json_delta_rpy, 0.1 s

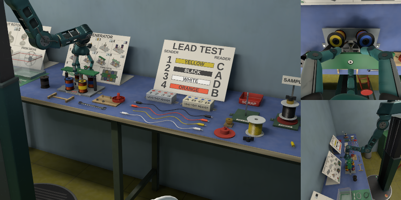R 473 -113 118, -2 1 -100, -60 -80 0, 65, tips 0 -37 151, 32 18 151, -42 24 152. Base. Camera -1323 -1158 791, 87 30 -39, 33 -94 0

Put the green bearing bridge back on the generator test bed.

{"arm": {"position": {"x": 0.1, "y": -0.2, "z": -2.2}, "grip": 0.34}}
